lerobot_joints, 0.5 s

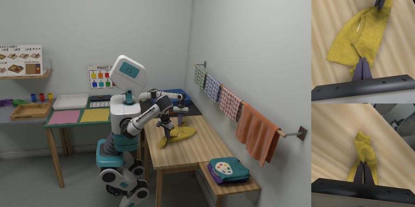R joints 139 16 -130 126 -70 43 59, 365 -56 36, 19 10 -98, -50 86 0, 4. L joints 82 32 -73 83 94 -94 -55, 511 118 31, -7 -23 -97, -96 27 0, 2. Torso joints 209. Base. Camera -12 -1416 1024, 17 88 -44, 98 -18 2
{"right_j1.pos": 138.9, "right_j2.pos": 16.3, "right_j3.pos": -130.5, "right_j4.pos": 126.0, "right_j5.pos": -70.0, "right_j6.pos": 43.1, "right_j7.pos": 59.0, "right_grip.pos": 3, "left_j1.pos": 82.5, "left_j2.pos": 32.0, "left_j3.pos": -73.3, "left_j4.pos": 83.1, "left_j5.pos": 93.7, "left_j6.pos": -93.8, "left_j7.pos": -55.0, "left_grip.pos": 2, "t1.pos": 209.4, "forward.pos": 0.0, "left.pos": 0.0, "turn_left.pos": 0.0}

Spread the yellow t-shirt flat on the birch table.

{"right_j1.pos": 143.2, "right_j2.pos": 27.1, "right_j3.pos": -126.3, "right_j4.pos": 127.7, "right_j5.pos": -65.7, "right_j6.pos": 49.2, "right_j7.pos": 45.9, "right_grip.pos": 0, "left_j1.pos": 85.5, "left_j2.pos": 35.1, "left_j3.pos": -68.8, "left_j4.pos": 86.9, "left_j5.pos": 98.3, "left_j6.pos": -97.1, "left_j7.pos": -48.2, "left_grip.pos": 0, "t1.pos": 209.4, "forward.pos": -0.1, "left.pos": 0.0, "turn_left.pos": 0.0}
